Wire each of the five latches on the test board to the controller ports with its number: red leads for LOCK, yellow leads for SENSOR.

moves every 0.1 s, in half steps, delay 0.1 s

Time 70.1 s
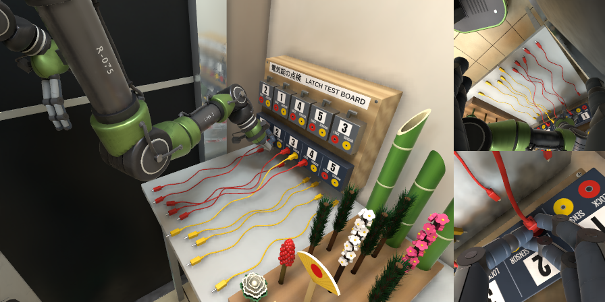C535 R538620438553565554472453584000t500495641i512514646m488496642e459570350 L414566391521597509521486597126t500575645i512426647m488426647e345571333

R495494496
R493494496
Rt500520488i500477489m500488492
R496494501t500507497i500492497m500496498
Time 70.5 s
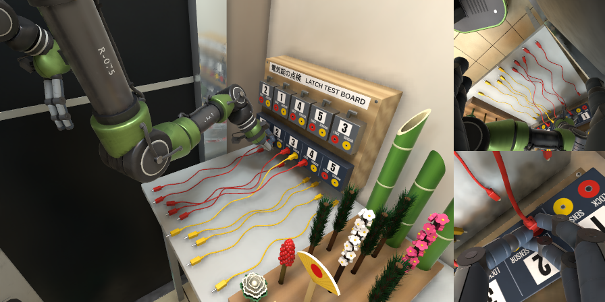C535 R538620438554564554472453584000t500495641i512514647m488496642e458570348 L415566392521597509521487597126t500575645i512426647m488426647e345571334

R496494505500500500500t500499500i500501500m500501500
Rt500498500i500502500m500501500
Rt500498500i500503500m500502500
Rt500498499i500504500m500504500
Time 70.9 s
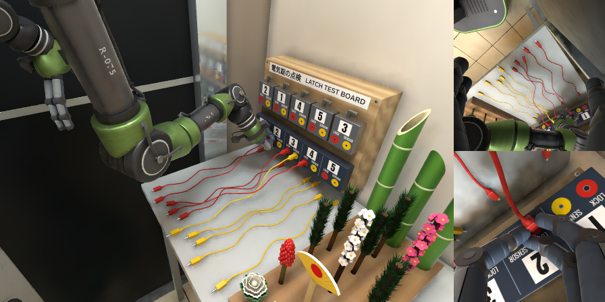C535 R538619438554564554472453584000t500491642i512516647m488498643e458570349 L415566391521597509521486597126t500575645i512426647m488426647e345571334

R498500501t500493501i500503500m500514502
Rt500490503i500501500m500515503
R496498499t500489504i500499500m500515504
R491494494t500495503m500515505
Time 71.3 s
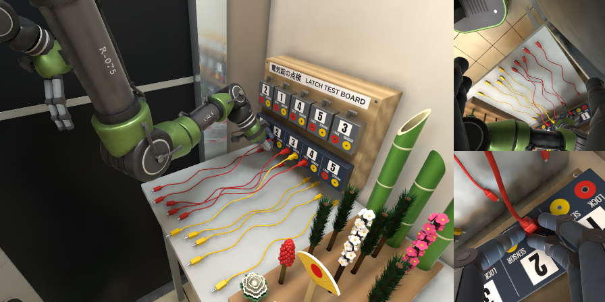C535 R538619439554564554472453584010t500485643i512518647m488506642e458570349 L415566391521597509521487597126t500575645i512426647m488426647e345571334

R486486490i500501500m500517505
R474474482m500516504
R463462477m500512502
R442456476495496496500m500501500
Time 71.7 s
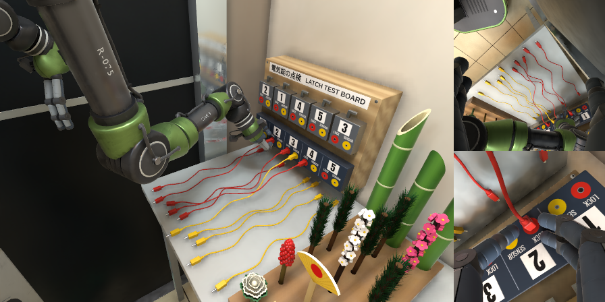C535 R535617437554564554472453584024t500480646i512518647m488522647e457570347 L415566391521597509521486597126t500575645i512426647m488426647e345571333

R423458479490490491500m500495499
R396476492479478484500m500493499
R381496505471470478500
R395522519471468476500
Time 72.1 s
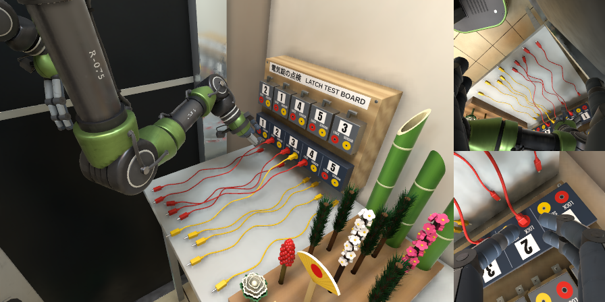C535 R523611434554565554466459584024t500480646i512519647m488522647e452571340 L415566391521597509521486597126t500575645i512426647m488426647e345571334

R428544530477474479500
R479566540485484488500
R518580547
R543588547
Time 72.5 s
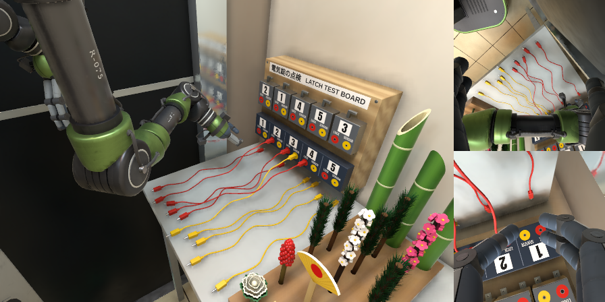C535 R509619440554566552447478582022t500480646i512519647m488519647e452571343 L415566391521597509521486597126t500575645i512426647m488426647e345571334

R551586547
R551574547
R550560545
R545544541
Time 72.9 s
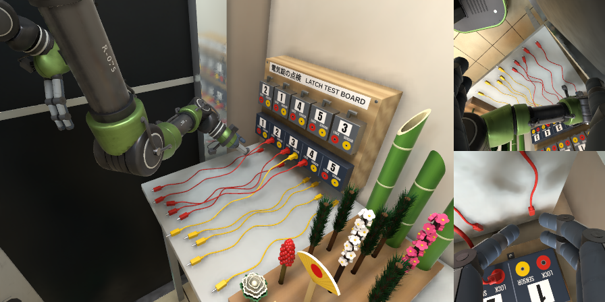C535 R518634449554567552447479582022t500480646i512519647m488519647e456569356 L415566391521597509521486597126t500575645i512426647m488426647e345571333

R540532536
R527518524
hold
hold
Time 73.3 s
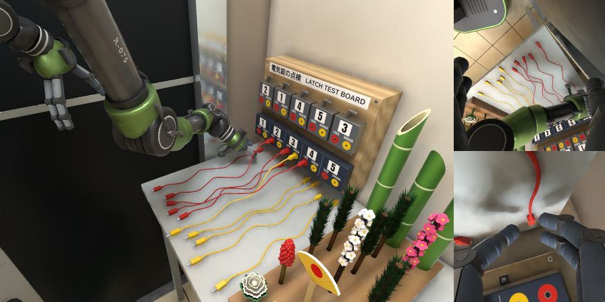C535 R525640455554567552447478582022t500480646i512519647m488519647e460566365 L415566391521597509521486597126t500575645i512426647m488426647e345571333

hold
hold
hold
hold
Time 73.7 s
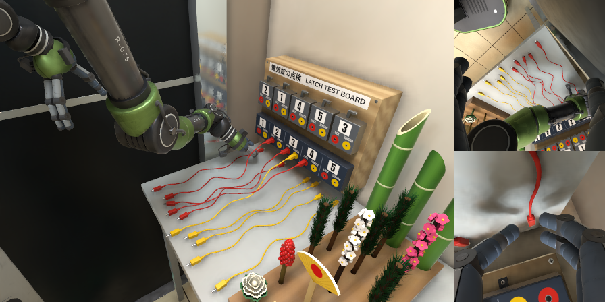C535 R525640455553567552447478582022t500480646i512519647m488519647e460566365 L415566391521597509521486597126t500575645i512426647m488426647e345571333

R498498499
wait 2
R508506494492500492500
R517516492488500484500
R515520492488500484500
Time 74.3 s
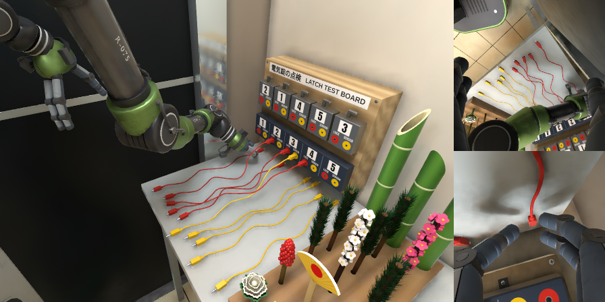C535 R526641455555567550447482583022t500480646i512519647m488519647e460566365 L415566391521597509521486597126t500575645i512426647m488426647e345571333

R506518493
R497510487
R490504476
R483500462
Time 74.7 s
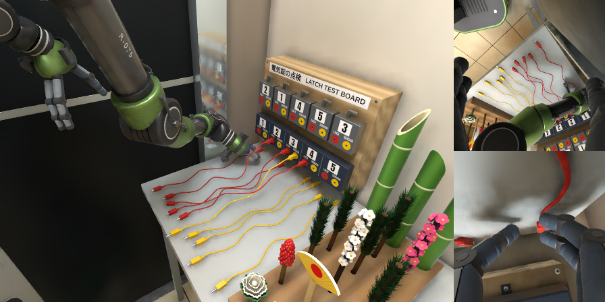C535 R527644453559565548446488583023t500480646i512519647m488519647e461564369 L415566392521597509521487597126t500575645i512426647m488426647e345571333

R480500453
R480498451
R482494458
R488484474i500498500
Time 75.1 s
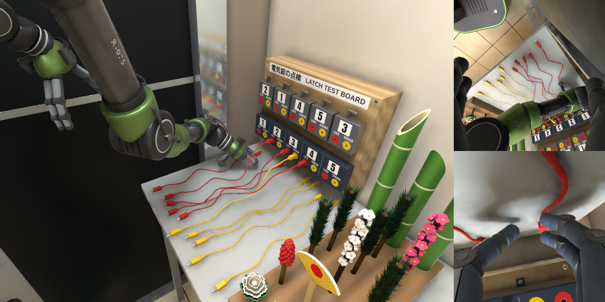C535 R524644446559565548446488583023t500480646i512520647m488519647e458567361 L415566391521597509521486597126t500575645i512426647m488426647e345571333

R498472493502502501500
R512472516508510508500
R525480536517518515500i500500499
R536490551521522520500i500501500
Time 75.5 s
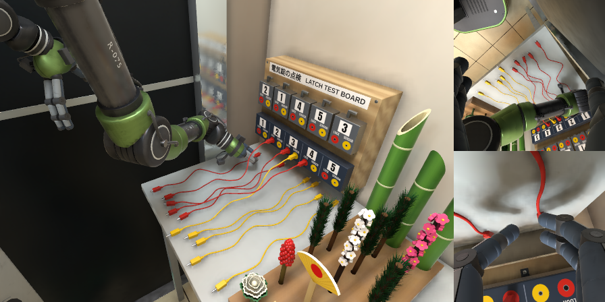C535 R525640445558566548449484584022t500480646i512518647m488519647e457568357 L415566391521597509521486597126t500575645i512426647m488426647e345571333

R537496554523524523500i500501500
R527496538
R512496518508508508500
hold
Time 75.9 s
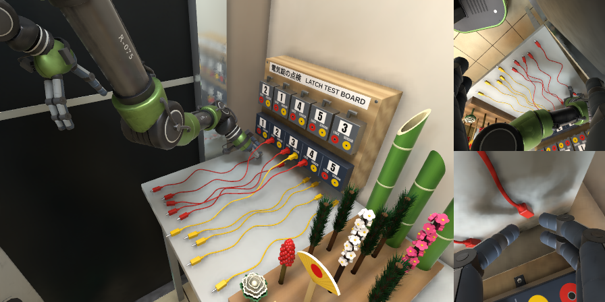C535 R530640454557567548462470587022t500480646i512519647m488519647e462565367 L415566392521597509521487597126t500575645i512426647m488426647e345571333

hold
hold
R502508499500494500500t500501500i500499500m500499500
R506518500500490500500t500503500i500497500m500496500
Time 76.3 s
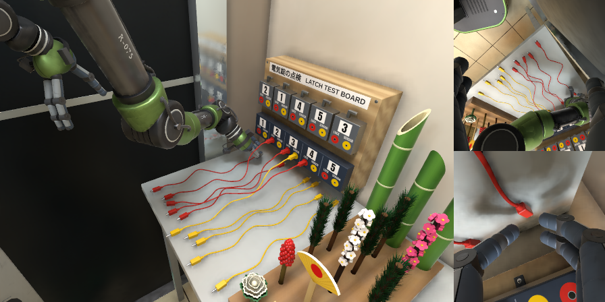C535 R530640454556567549462469587022t500480646i512519647m488519647e463565368 L415566391521597509521486597126t500575645i512426647m488426647e345571333

R504524499500490500500t500507498i500495499m500495499
R502520499t500504500i500497500m500496500
R499514498t500505500i500495500m500494500
R499508498t500504500
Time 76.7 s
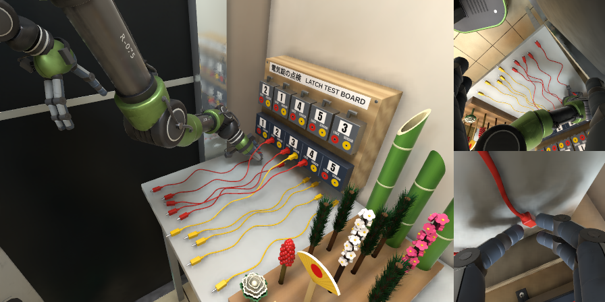C535 R531644454554567551458469585013t500485645i512515646m488515647e464564368 L415566391521597509521487597126t500575645i512426647m488426647e345571333

Rt500505500i500495500m500494500
Rt500505500i500495500m500494500
Rt500499500i500500499m500494500
Rt500506497i500494498m500495498
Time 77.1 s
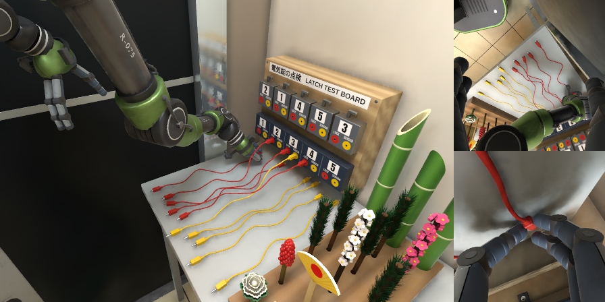C535 R531645454554567551458469585004t500489646i512512647m488508647e464564369 L415566391521597509521486597126t500575645i512426647m488426647e345571333

Rt500520489i500483492m500486492
Rt500531480i500473486m500478486
Rt500531478i500469483m500478486
Rt500524485i500471486m500486492
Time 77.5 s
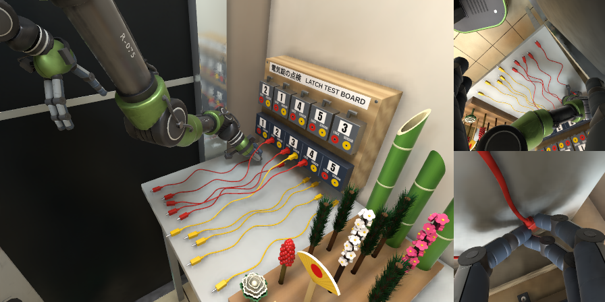C535 R531645454554567551458469585000t500494642i512513647m488498642e464564369 L415566391521597509521486597126t500575645i512426647m488426647e345571333

R497496497t500518491i500475488m500492496
R489486493500502500500t500512495i500479491m500496498
R478472488500508500500t500509497i500481492m500498499
R462456479500520500500t500510495
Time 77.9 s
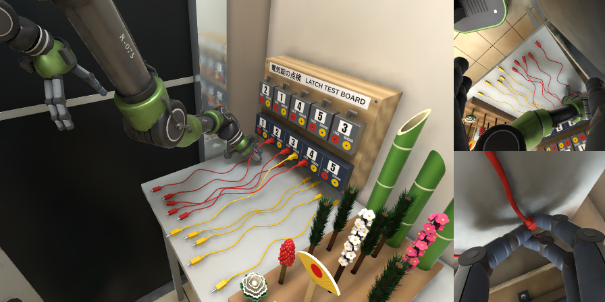C535 R531644454554567551459469586000t500494643i512513647m488499643e464564368 L415566391521597509521487597126t500575645i512426647m488426647e345571333

R446444471501530498500
R432434461501530498500t500514493i500480491m500495497
R427426457501522498500t500517492i500477489m500492496
R431416458500514500500t500520489i500474487m500489494
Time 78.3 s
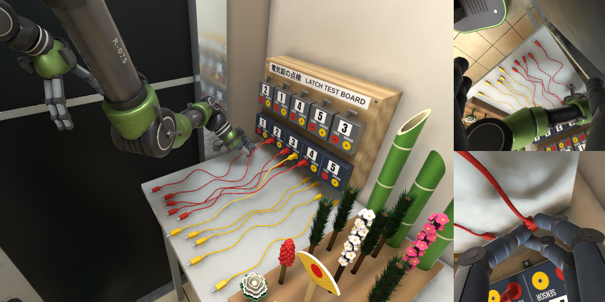C535 R520632447562567541474469591000t500494643i512513647m488499643e457568360 L415566391521597509521487597126t500575645i512426647m488426647e345571333

R439408465502506501500t500523486i500471484m500487492
R454406479511502507500t500525484i500469483m500485491
R471416492520500512500t500528481i500466480m500483489
R494448509523500515500t500527482
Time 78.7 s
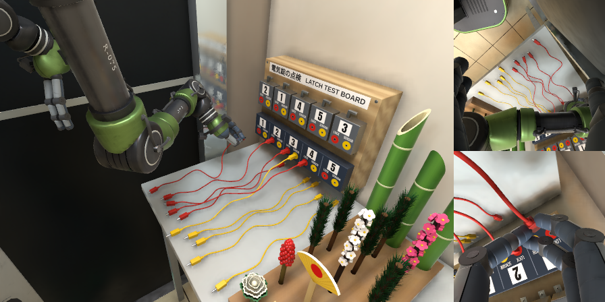C535 R511619443562567541477465591000t500495643i512513647m488497642e454570353 L415566391521597509521487597126t500575645i512426647m488426647e345571333

R516486519522500512500m500485490
R534520526t500522487i500469483m500489493
R544534529507500504500t500517491i500473486m500493495
R532526519t500511495i500477489m500497498
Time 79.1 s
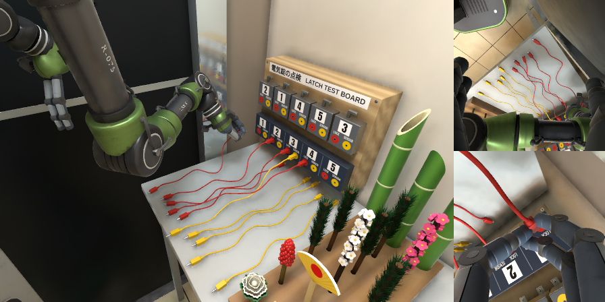C535 R514617447557566549480454586000t500495643i512513647m488497642e454570351 L415566391521597509521486597126t500575645i512426647m488426647e345571334

R516512509t500512495m500496498
hold
Rt500510496i500480491m500497499
Ri500480490
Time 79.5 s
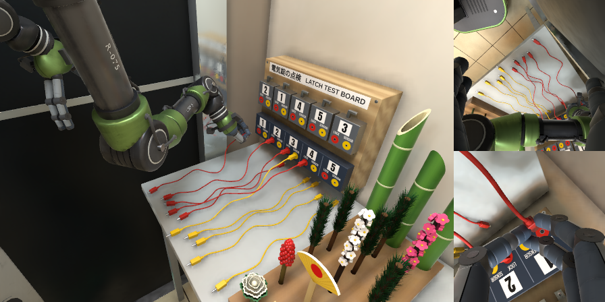C535 R517619449557566549480453586000t500493644i512513647m488498642e456569354 L415566391521597509521486597126t500575645i512426647m488426647e345571333

R500498500m500497498
R511496505501494498500
R525496509501488498500
R530494512501486498500
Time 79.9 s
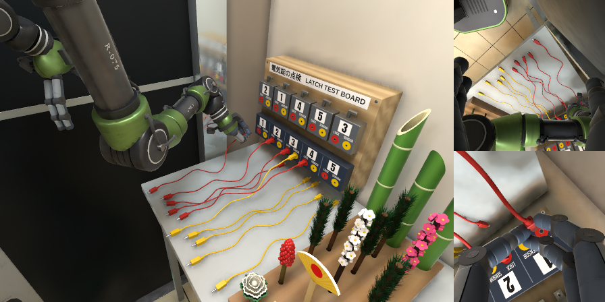C535 R519619450556566551477453585000t500493644i512513647m488498642e456569354 L415566391521597509521487597126t500575645i512426647m488426647e345571333

R530494512500490500500
R522496510
R517498507
R509498505
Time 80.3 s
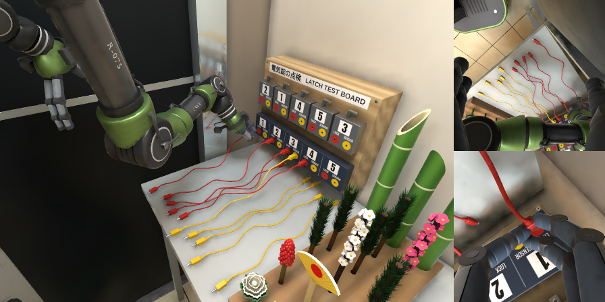C535 R523619452553566553473453584000t500493644i512513647m488498642e458569356 L415566391521597509521486597126t500575645i512426647m488426647e345571333

R507496504
R507496504
R507498504
R511500505
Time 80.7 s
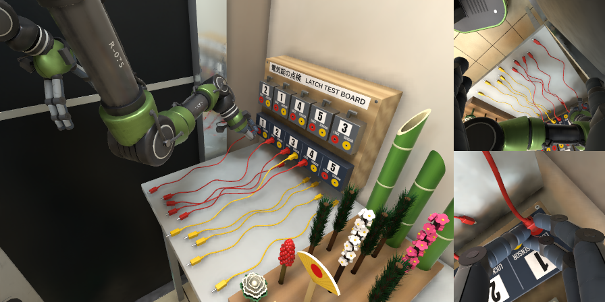C535 R525619453553566553473453584000t500493644i512513647m488498642e459568358 L415566391521597509521486597126t500575645i512426647m488426647e345571333

R516500509
R523500515t500513494i500479490m500496498
R528500518t500516492i500476488m500493496
R524500517t500520489i500474486m500490494
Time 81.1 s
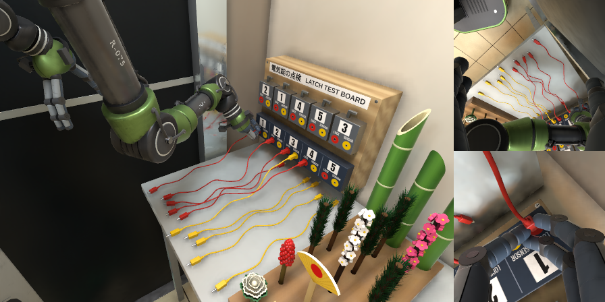C535 R527619454553566553473454584000t500493644i512512646m488498642e460568360 L414566391521597509521486597126t500575645i512426647m488426647e345571333

R518498511t500523487i500471484m500488493
Rt500528481i500473487m500487492
Rt500531478i500470485m500485490
hold
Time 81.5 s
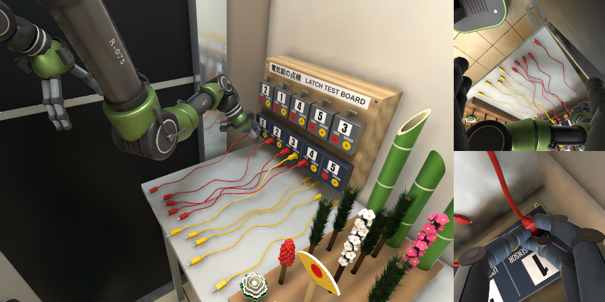C535 R528619455553566553473454585000t500494643i512512646m488496641e461567361 L414566391521597509521486597126t500575645i512426647m488426647e345571333

R512496508i500469484
R503494503t500529480
R495492496
R493492496
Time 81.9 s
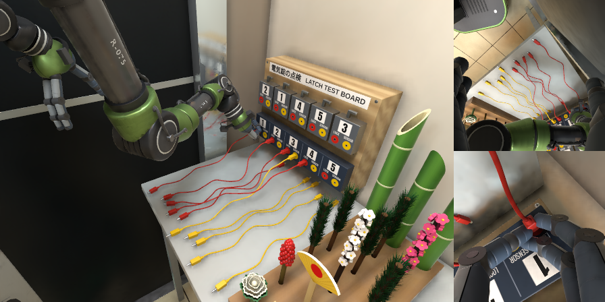C535 R528619455553566553473454584000t500495642i512513647m488495641e461567361 L414566391521597509521486597126t500575645i512426647m488426647e345571333

Rt500522486i500475488m500489493
R496494501t500508496i500491497m500496498
R497494503t500499500i500501500m500501500
Rt500498500i500502500m500502500
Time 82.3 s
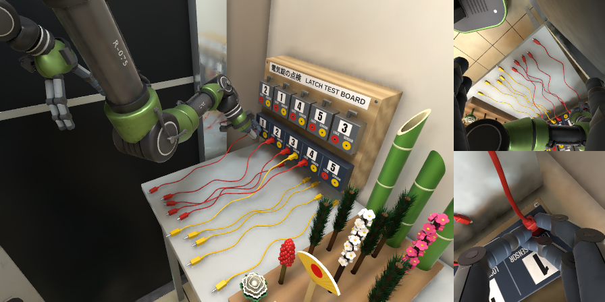C535 R528619455553566553473454584000t500493643i512514647m488496641e460567360 L415566392521597509521487597126t500575645i512426647m488426647e345571334

Rt500498500i500503500m500503500
Rt500498499i500504499m500504500
Rt500495501i500504499m500514503
Rt500493502i500501500m500516505
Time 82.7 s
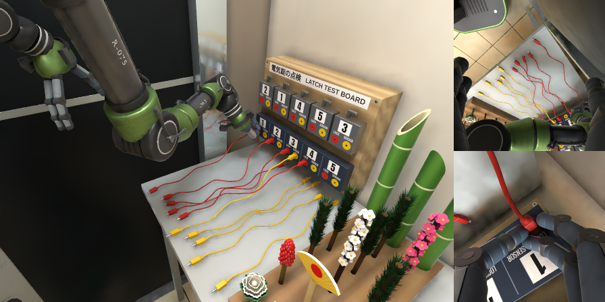C535 R528619455553566553473453584002t500489643i512517647m488499641e460567361 L415566391521597509521486597126t500575645i512426647m488426647e345571333

Rt500493502m500515504
R499496498i500499500m500515505
R493492496m500516505
R486486492t500497501i500501500m500517505
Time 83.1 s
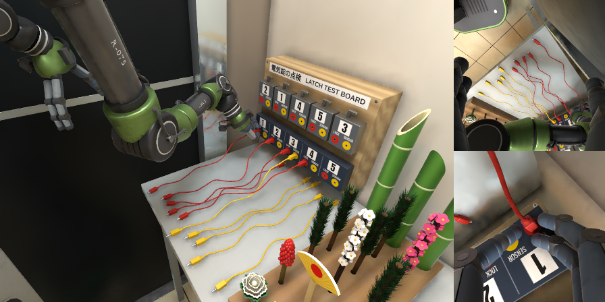C535 R527619455553566553473453584016t500482645i512518647m488511644e460567360 L415566391521597509521486597126t500575645i512426647m488426647e345571333

R473474484m500517504
R466462474m500513503
R463454453499498498500i500501500m500501500
R471456432497498497500m500494499
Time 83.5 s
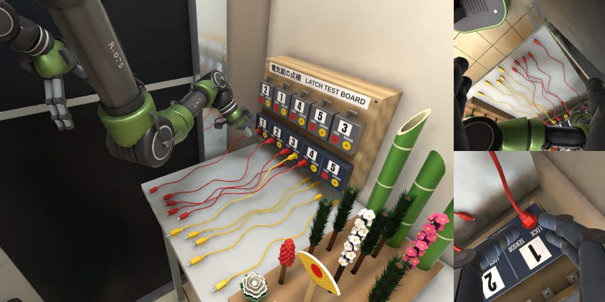C535 R522613451553566553473454584026t500480646i512519647m488527648e457569355 L415566392521597509521487597126t500575645i512426647m488426647e345571333

R494470401493496494500m500492499
R517486376490494491500m500494499
R535500358489492489500
R541504351487492488500
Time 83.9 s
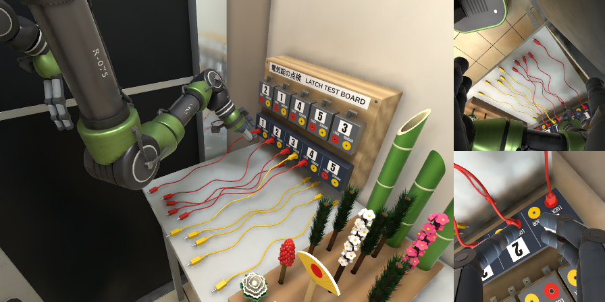C535 R523610434554566552469458585023t500480646i512519647m488520647e453571344 L415566391521597509521487597126t500575645i512426647m488426647e345571333

R542504348487492488500
R542504348487492488500
R542504348487492488500
R543506350485494488500
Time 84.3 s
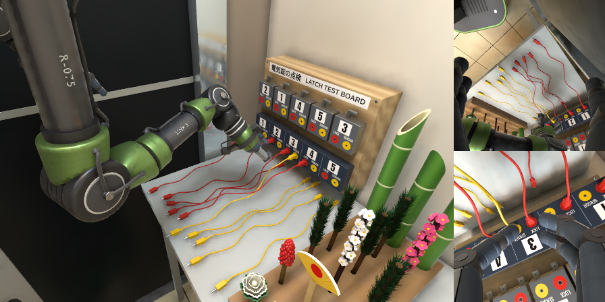C535 R531611408556566550461467586022t500480646i512519647m488519647e444570327 L415566391521597509521487597126t500575645i512426647m488426647e345571334

R544514363487494488500
R547524388489494489500
R551546435
R555568482495498495500
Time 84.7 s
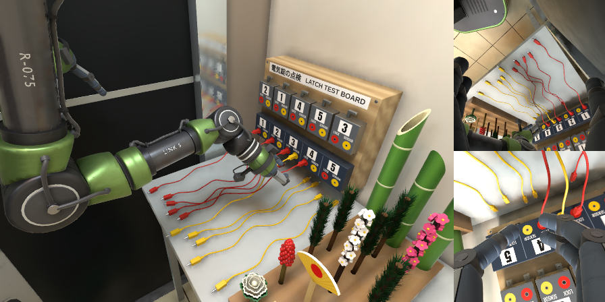C535 R539614385558566548456476586022t500480646i512519647m488519647e432568321 L415566391521597509521486597126t500575645i512426647m488426647e345571334

R558584522
R557590543
R547580554
R533566563
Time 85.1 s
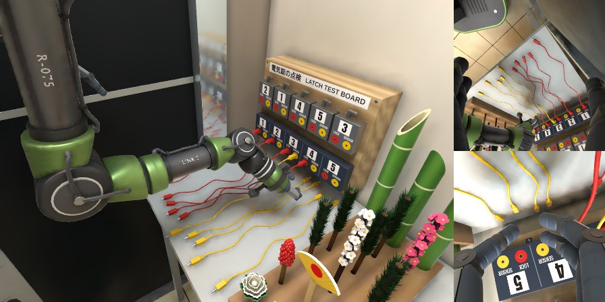C535 R549628389558566547455478586022t500480646i512519647m488519647e438570327 L415566391521597509521486597126t500575645i512426647m488426647e345571334

R519548567
R512536570
R513526566
R516520556
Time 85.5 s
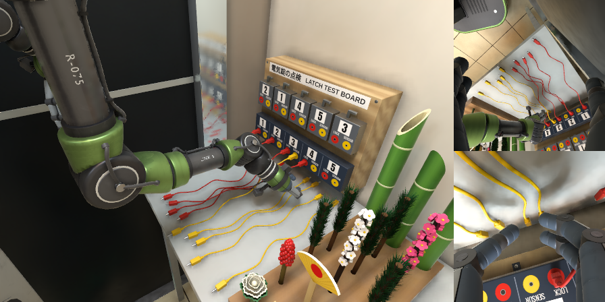C535 R553637401559566547455478587022t500480646i512519647m488519647e449571335 L415566391521597509521486597126t500575645i512426647m488426647e345571334

R513512537
hold
hold
Rm500500499
